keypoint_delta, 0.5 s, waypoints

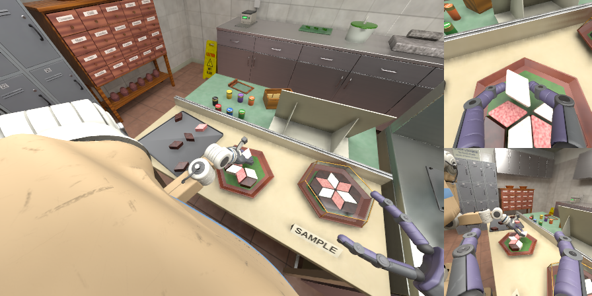R 294 332 75, -59 7 81, 81 2 59, 126, tips 0 -74 146, 0 74 147. L 111 561 395, 54 68 50, 67 0 -74, 36, tips 0 25 146, 0 -27 146. Base. Head 44 52. Camera 632, 0 79 61, 100 0 0

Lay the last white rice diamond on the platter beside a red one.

R500500500499500501499500500 L499520500491499511511499489t500496499i500507499 B500500500 E498499
